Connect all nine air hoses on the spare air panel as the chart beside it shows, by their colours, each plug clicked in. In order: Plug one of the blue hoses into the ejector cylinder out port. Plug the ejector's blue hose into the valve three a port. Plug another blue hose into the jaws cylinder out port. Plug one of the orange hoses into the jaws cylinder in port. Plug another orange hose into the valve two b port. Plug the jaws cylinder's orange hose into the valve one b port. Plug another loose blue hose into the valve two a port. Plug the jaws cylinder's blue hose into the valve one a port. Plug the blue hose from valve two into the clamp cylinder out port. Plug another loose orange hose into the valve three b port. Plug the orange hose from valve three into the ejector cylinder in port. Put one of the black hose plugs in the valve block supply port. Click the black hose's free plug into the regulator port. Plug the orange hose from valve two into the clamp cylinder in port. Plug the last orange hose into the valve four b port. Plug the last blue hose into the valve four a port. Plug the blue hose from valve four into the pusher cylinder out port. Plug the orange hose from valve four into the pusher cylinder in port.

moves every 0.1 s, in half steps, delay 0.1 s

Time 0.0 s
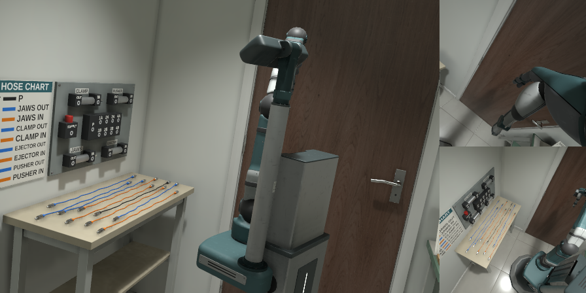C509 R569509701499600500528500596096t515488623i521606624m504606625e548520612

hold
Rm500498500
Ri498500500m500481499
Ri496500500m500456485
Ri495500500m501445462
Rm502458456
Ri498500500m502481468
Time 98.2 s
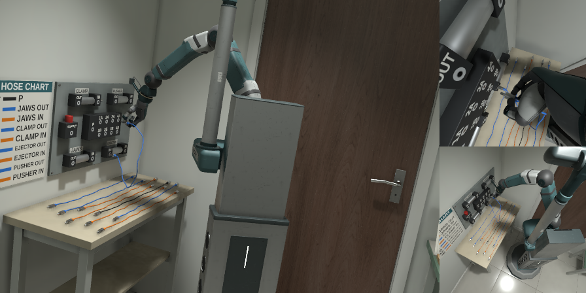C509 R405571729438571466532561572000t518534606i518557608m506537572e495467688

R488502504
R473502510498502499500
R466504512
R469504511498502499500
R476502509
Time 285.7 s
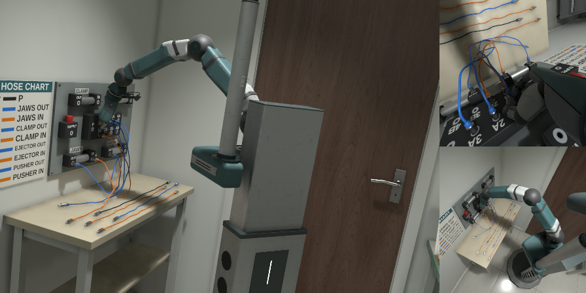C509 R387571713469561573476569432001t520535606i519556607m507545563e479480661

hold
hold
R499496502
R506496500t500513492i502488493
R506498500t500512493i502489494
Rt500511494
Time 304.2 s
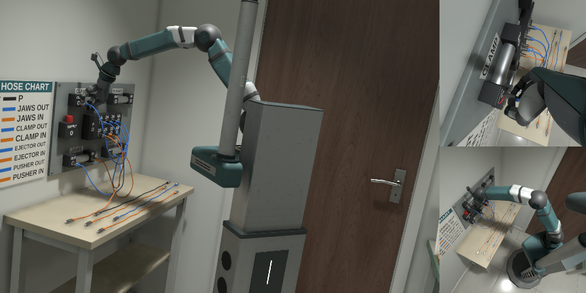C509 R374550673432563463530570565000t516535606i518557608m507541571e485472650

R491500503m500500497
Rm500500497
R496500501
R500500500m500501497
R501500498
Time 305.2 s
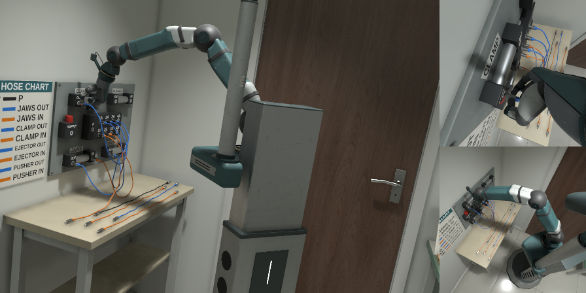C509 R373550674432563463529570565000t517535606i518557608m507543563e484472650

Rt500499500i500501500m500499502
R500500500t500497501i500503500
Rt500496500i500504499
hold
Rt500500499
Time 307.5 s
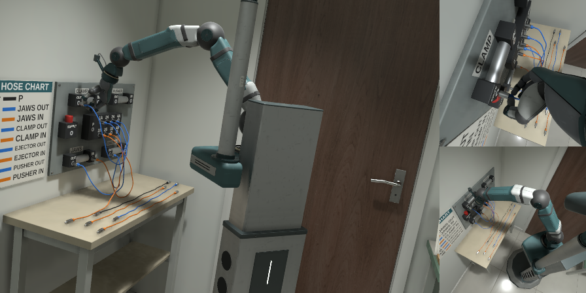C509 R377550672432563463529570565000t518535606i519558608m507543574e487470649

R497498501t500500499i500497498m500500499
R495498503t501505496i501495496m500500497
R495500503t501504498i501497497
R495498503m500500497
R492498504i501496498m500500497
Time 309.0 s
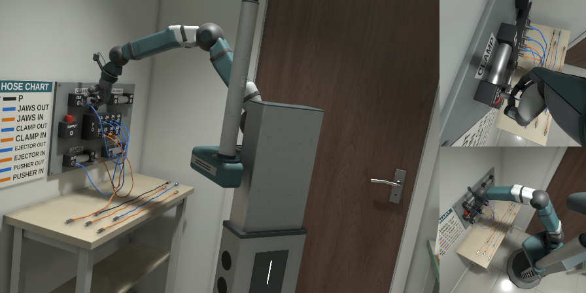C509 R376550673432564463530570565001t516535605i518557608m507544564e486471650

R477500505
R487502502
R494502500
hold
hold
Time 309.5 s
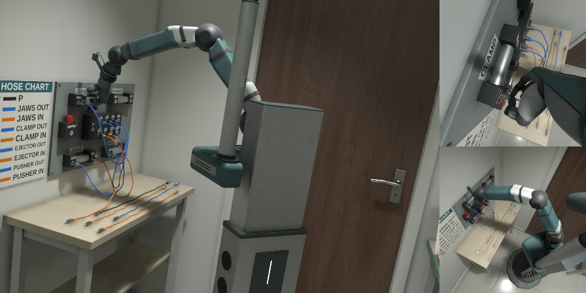C509 R375549674432563463530570565001t516535605i518557608m507545563e485471650

R501502498t503515492i503484489
R506502496t503513493i503485491
R508502496t503512494i503487492
R505502497t502511494i502488492
Rt501510495i502489493
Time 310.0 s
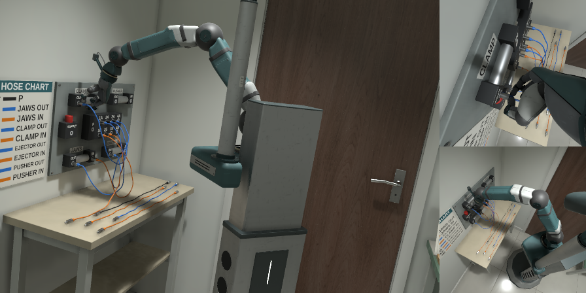C509 R375550673432563463529570565000t518535606i518556609m507545563e486470649

Ri502490493
Rt500509495
Rt500506497i501493496
Rt500502499i500498499
Rt500499500i500501500
Rt500496502i500504500
Rt500494502i499507500m500500501
Rt500491501i499509499m500499505
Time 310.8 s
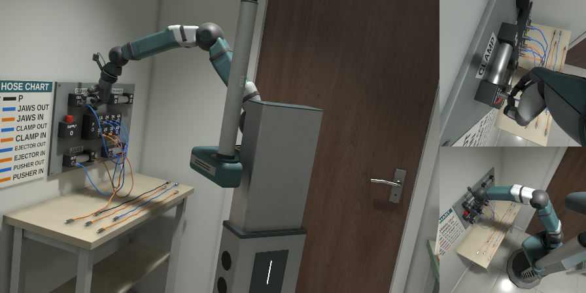C509 R376550673432564463530570565002t518534606i518557608m507545563e486470649

Rt500496500m500498507
Rt500499499m500498508
Ri500501500m499500506
hold
R502498501i500499500m500501502
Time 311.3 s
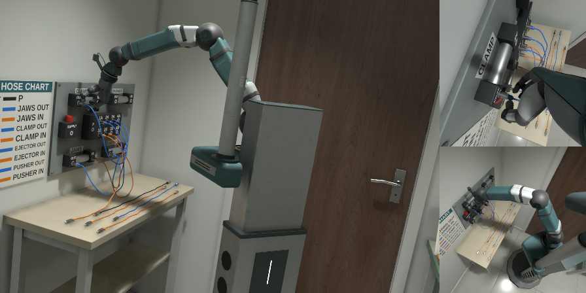C509 R376550673432563463530570565012t518528606i517566608m506543572e486470649

R511490506
R523484508500502500500m500500501
R539482503
R555486493502500501500
R574492481503492503500
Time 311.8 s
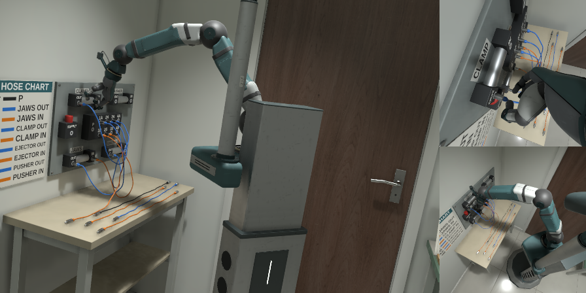C509 R382547674432563464530570565012t518528606i517566608m506544574e494465648

R589500469507486504500
R594508460511478506500
R591516455513474506500
R583526448515470507500
R572536442515468507500
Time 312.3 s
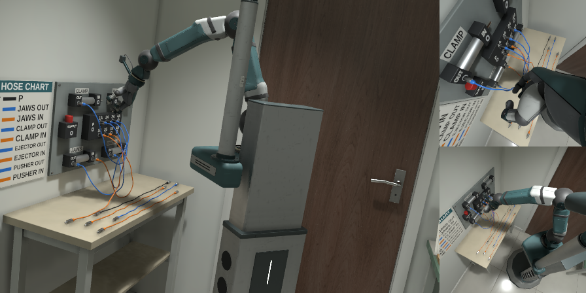C509 R406549664435563458513564576012t518528606i517565608m506543574e515455641

R558544439515468507500
R544550437515468507500
R531556439515468507500
R519560437515466507500
R508564437515466507500
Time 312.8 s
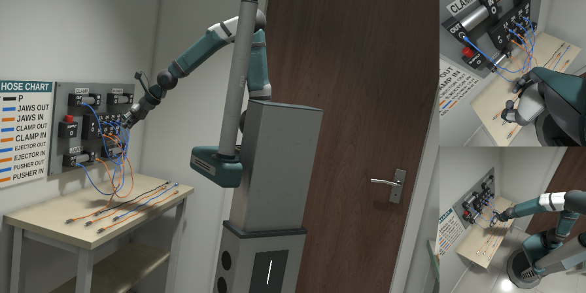C509 R420563647445565448484552584012t518528606i517565608m506543574e518454639

R501568439513468506500
R494568441514468509500
R492570442514468509500
R487572443514468509500
R485572444515470511500
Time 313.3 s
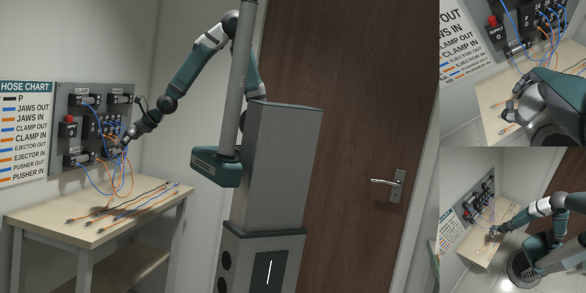C509 R420582631457570442454538580012t518528606i517565608m506543574e500461637

R483576444515470511500
R486578447515470511500
R494576449515472511500
R501572454511476510500
R510558465506484506500
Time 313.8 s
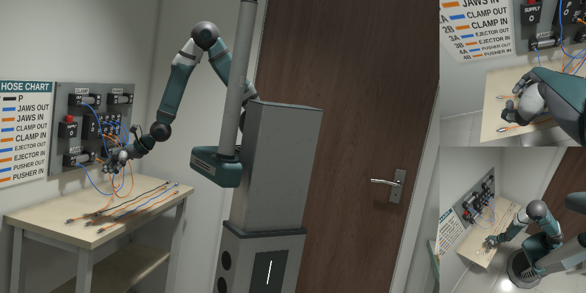C509 R417602617466574442430521568012t518528606i517565608m506543574e478476631

R515540480501492503500
R512520489
hold
hold
hold
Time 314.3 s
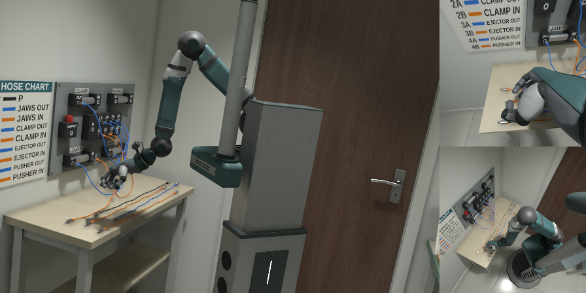C509 R419610613468575442426519564012t518528606i517565608m506543574e474481629

B505500500
B518500500
B531500503
B535501506
B529501507
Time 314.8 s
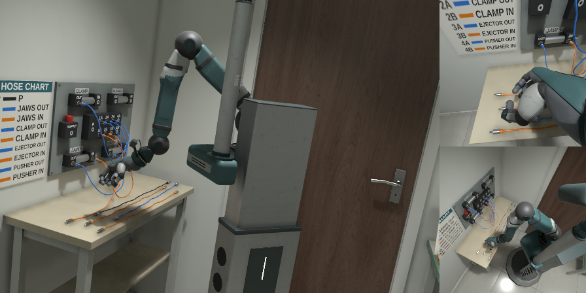C509 R414610624468574442426519565012t518528606i517565608m506543574e468481639

B515501504
hold
hold
hold
R499500504
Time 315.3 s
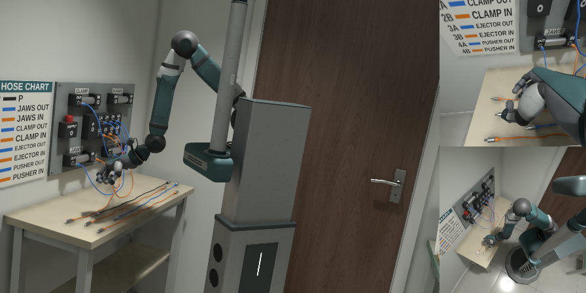C509 R412610625468575441426519564012t518528606i517565608m506543574e467481641

hold
hold
hold
hold
R508510494502496501500 B500500500
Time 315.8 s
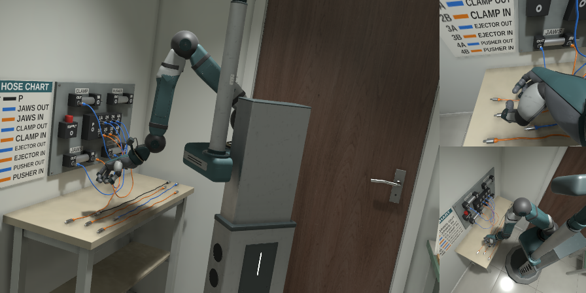C509 R412610626468575441426519564012t518528606i517565608m506543574e467481642

R517522487503492503500
R525532483506488506500
R528538480511482510500
R531546477515478513500
R532550475516478514500
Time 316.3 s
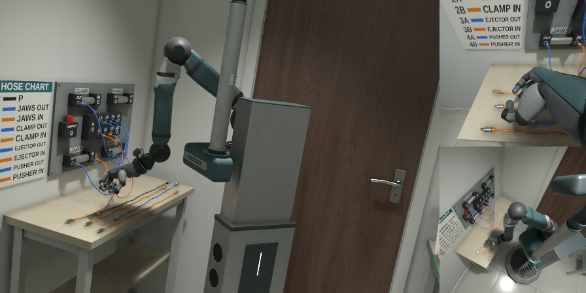C509 R419619622470577444417508555012t518528606i517565608m506543574e460490637

R531548477515478513500
R525546481513482513500
R520540485509486510500
R512532489506490506500
R506518496
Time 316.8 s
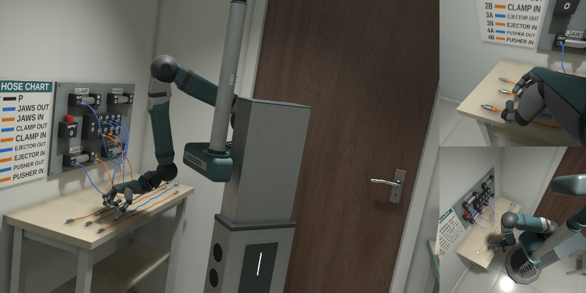C509 R425631617471581448409494541012t518528606i517565608m506543574e452505632

hold
R502500501500500500500
hold
R500500500
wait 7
R496510488500496500500
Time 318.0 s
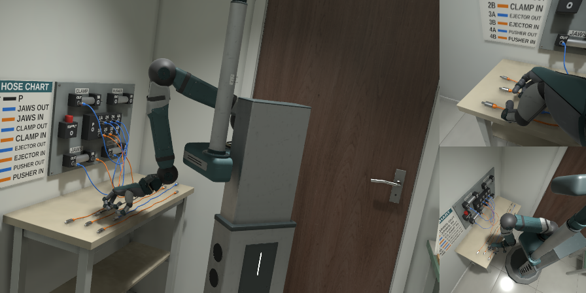C509 R425632617471581448409493541012t518528606i517565608m506543574e452506632

R491522472500494500500
R486532455500490500500
R484540448500488500500
R487542458500490500500
R490538473500494500500
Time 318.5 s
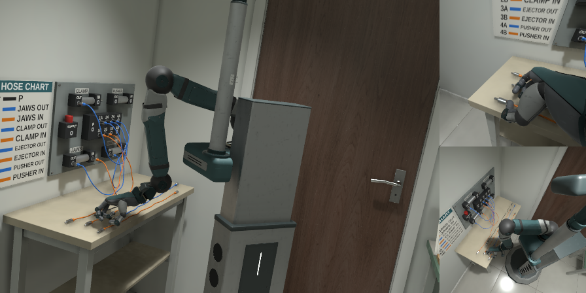C509 R422641606476581446406493533012t518528606i517565608m506543574e451515625

R494528485
R498518493
R501510498
hold
R500502500t499499501
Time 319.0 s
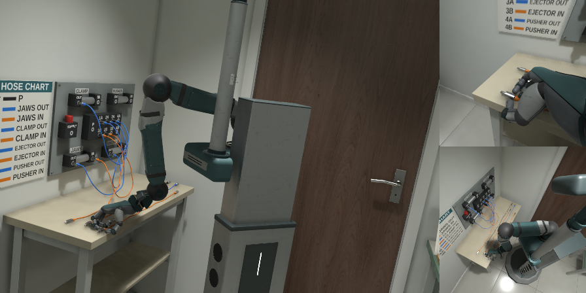C509 R421645604476580446405493531011t519529605i517565608m506543574e450519623

Rt498499501
hold
hold
Rt499504501i501495500
hold
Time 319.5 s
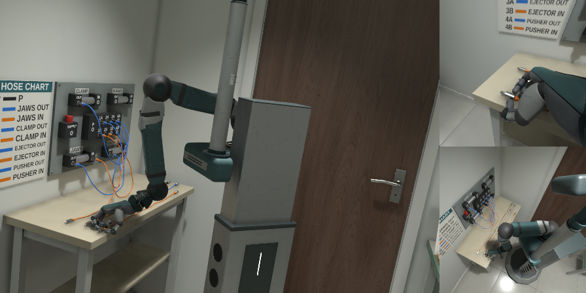C509 R421645604476581446405494531010t518529606i518565608m506543574e450519623

Ri500495500
Rt499502500i500495500
Rt499502500i500495500
Ri501495500
Rt499501499i500497498
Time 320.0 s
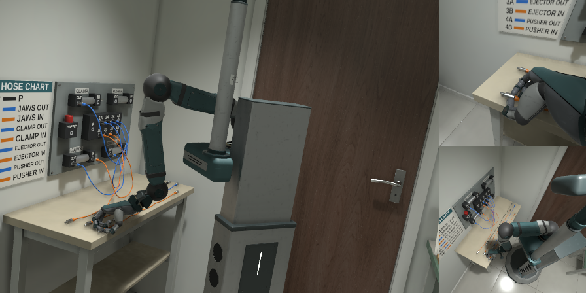C509 R421645604476581446405493531003t519533606i518558608m506543574e450519623

Rt500508496i502491495m500500498
Rt501514494i503487492m500500497
Rt501514493i503486492m500500497
Rt501514493m500500497
Rm500500497
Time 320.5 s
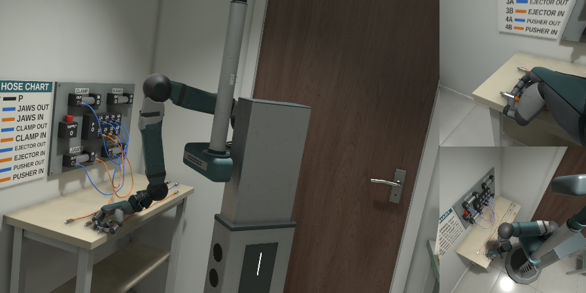C509 R421645604476581446405493531001t519534606i519557607m506544570e450519623

Rm500500497
Rm500500497
hold
Rm499496501
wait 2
Rm500497503
hold
Rm500498503
hold
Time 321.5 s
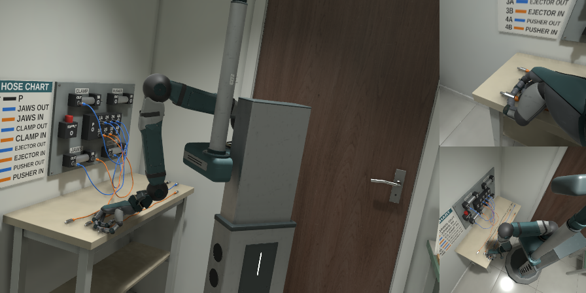C509 R421645604476581446405493531000t519535606i518557608m506537571e450519623

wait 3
R494490504
R490476511500502500500
R484462522500506500500
R481450538498512499500
R482440559496520494500
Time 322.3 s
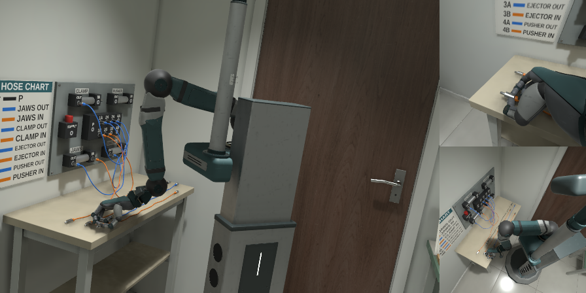C509 R418639608474581447406493535000t519535606i518557608m505537572e451511627

R484438579492528491500
R489442589489532488500
R495448591487534487500
R501454591489534488500
R507456593489534488500
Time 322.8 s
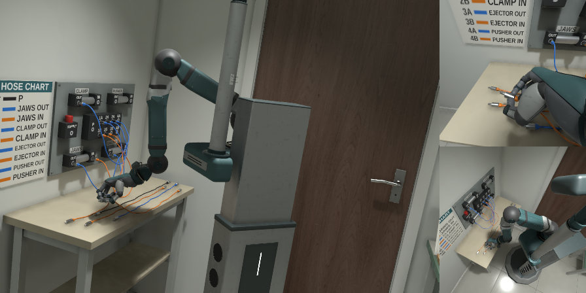C509 R415624629467578447420506559000t519535606i518557608m505537572e457493644

R512458595489534488500
R515460594489534490500
R518464592489536490500
R523466590489536490500
R527464589488536492500
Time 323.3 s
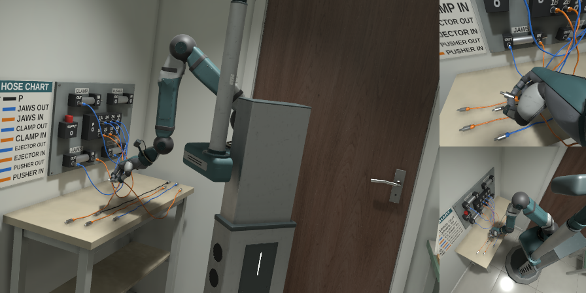C509 R418613654458576451444522580000t519535606i518557608m505537572e468480658

R530464588488536492500
R533468585488536492500
R535468584488536492500
R537468584489536494500
R540468583489536494500
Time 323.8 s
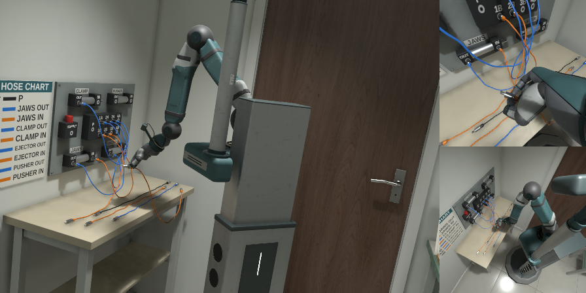C509 R426603676448574457476535590000t519535606i518557608m505537572e482469667

R540468581489536494500
R538468580489536494500
R538468582489536494500
R537468584489536494500
R532468587489536496500
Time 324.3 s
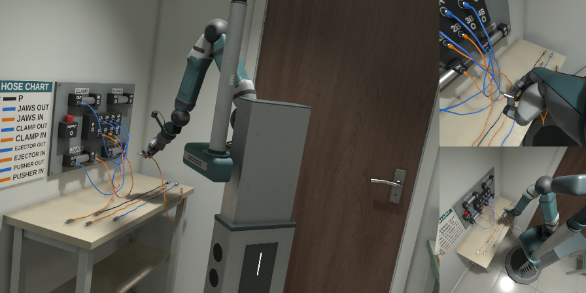C509 R435595696439572467505545589000t519535606i518557608m505537572e494463670

R522468592487536496500
R495470595487532496500
R468472595487526496500
R442480578489518496500
R425488555491508497500
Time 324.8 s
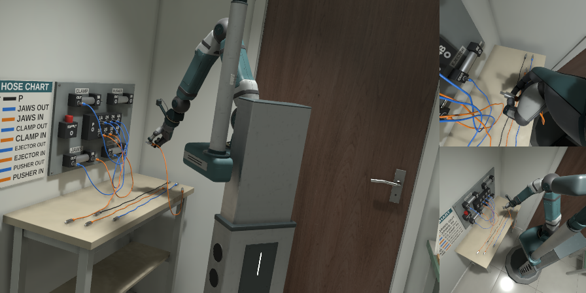C509 R434586722433571478535555576000t519535606i518557608m505537572e499463676

R430494533
R447498518498498499500
R472498508
hold
hold
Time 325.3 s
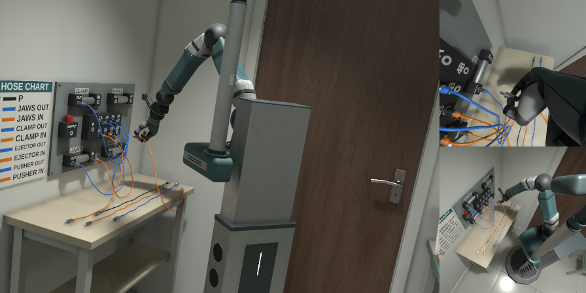C509 R420585728434572476536558573000t519535606i518557608m505537572e493467679

hold
hold
hold
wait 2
R484500505500498500500
R463500509500496500500
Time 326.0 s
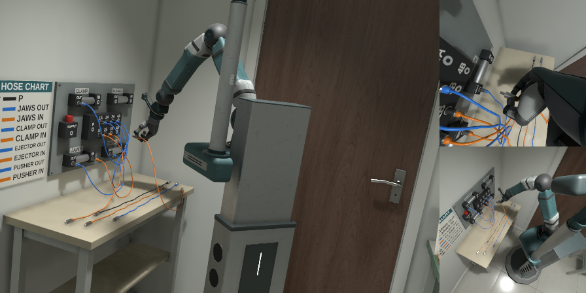C509 R419585728434571476536558574000t519535606i518557608m505537572e492468679

R454502510500494500500
R452502511501494498500
R454500512
R459500509500496500500
R475500504
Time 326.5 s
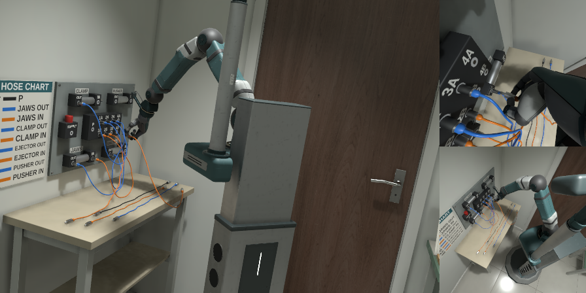C509 R406585731436572473533557575000t519535606i518557608m505537572e485473682

R493498502500500500500
R500498500
hold
hold
hold
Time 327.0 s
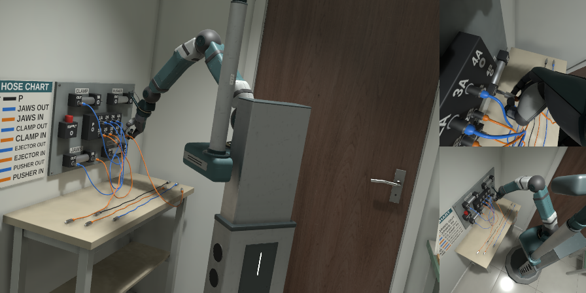C509 R405585731436572473533557575000t519535606i518557608m505537572e485473682

hold
hold
hold
R489500501500498500500
R476500502501496498500
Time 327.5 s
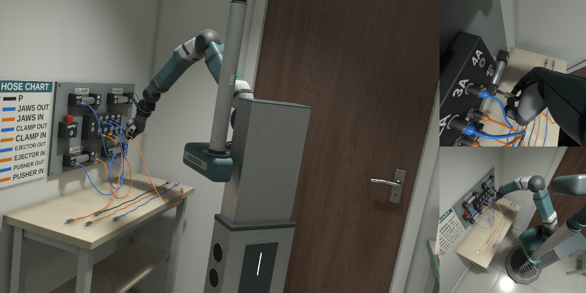C509 R404585731436572473532557575000t519535606i518557608m505537572e484474682

R470500502499496497500
R468500502
R476500502500498500500
R484498503
R489498503
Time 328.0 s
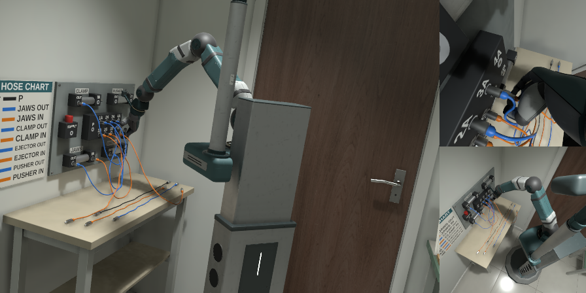C509 R398585732438572470531557576000t518535606i518557608m505537572e480477683

R491500503
R492500504
R495500503
R495500503
R495500503
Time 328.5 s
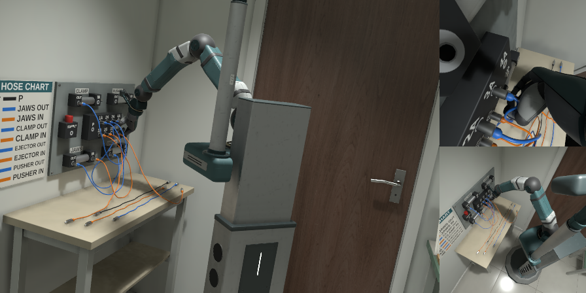C509 R396585732437572471531558576000t518535606i518557608m505537572e479478684

hold
R497498501
hold
hold
hold
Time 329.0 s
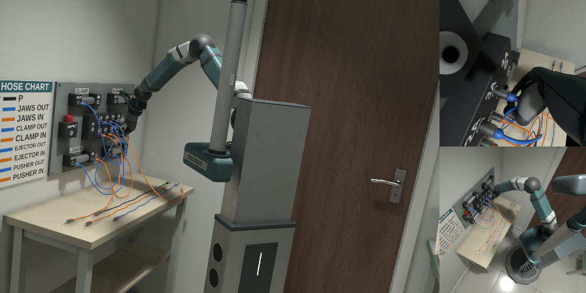C509 R395585732437572471531558576000t518535606i518557608m505537572e479478684

R497500501t500500501i501497499m501506502
Rt501508497i502492496
R493500502t502516492i503486491m501504500
R489500503t503522486i504481486m500500497
R486498504t503521487m500500497
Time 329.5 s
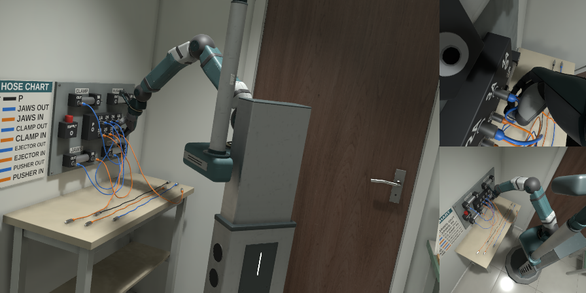C509 R395585733437572470531558576000t517535606i518557608m507542572e479479684

R486500504m500500497
R488500504m500500497
Rm500500497
R495500503
R499500502m500500497
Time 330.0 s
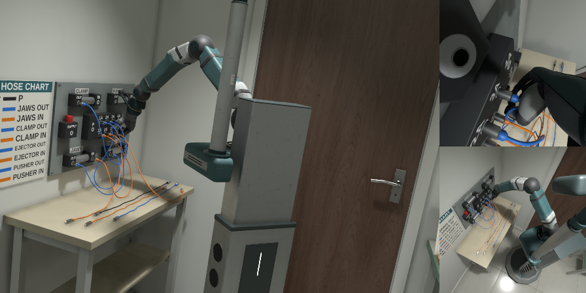C509 R394585733437572471531558576000t517536606i518557608m507542568e479479684

hold
R499500502
Rm500501498
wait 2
Ri504481487m500501499
Rt503515491i503486491m500500502
R500500500t502504498i501496497m500500506
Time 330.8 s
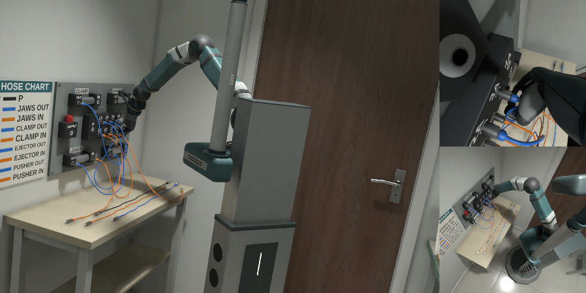C509 R394585733437572471530558576000t517535606i519557608m507544564e479479684

Rt501497500i499504499m500498508
Rt500496501i499506500m500499507
R499500502t500495501i499505500m500501505
Rt501496501
hold
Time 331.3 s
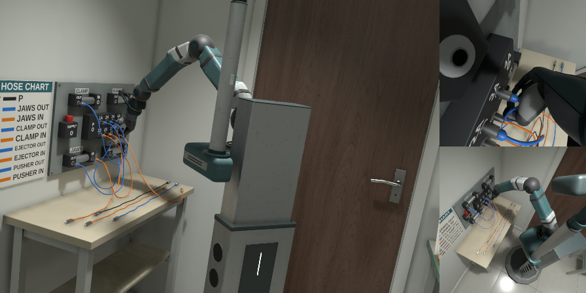C509 R394585733437572471530558576008t517531607i518563608m507543574e479479684

Ri500499500
R504502499
R511502497t501500500
R516502497
R514500496
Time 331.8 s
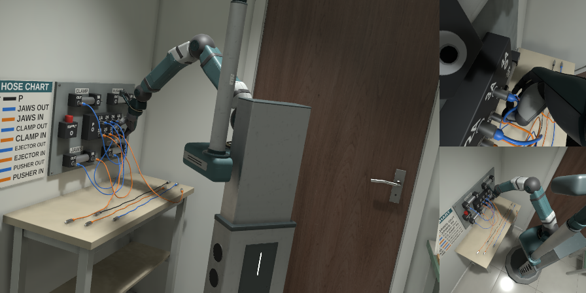C509 R396586732437572471531557576009t518530607i518563608m507543574e480478684

R509500499t500501500
hold
hold
hold
hold
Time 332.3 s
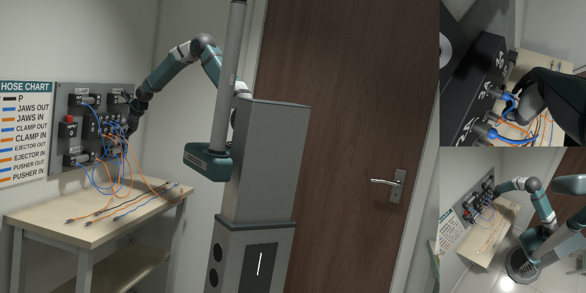C509 R397586732438572471531557576008t518531607i518563608m507543574e480477684

hold
hold
hold
hold
Rt500505500i501495500
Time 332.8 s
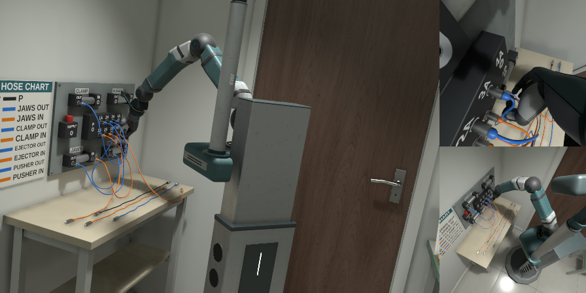C509 R397586732438572471531557576008t518531607i518563608m507543574e480477684

hold
R501500498i501495500
Rt499500499i500495500
Rt500497499i500499500
Rt500502498i500496498m500500499
